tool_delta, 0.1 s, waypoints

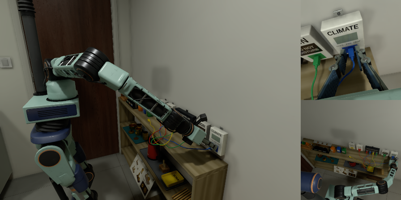R 288 420 680, 71 61 34, 43 0 -90, 25. Base. Camera 501, 0 28 96, 100 0 0

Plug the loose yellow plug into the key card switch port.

R504502488500501500500 B500500500
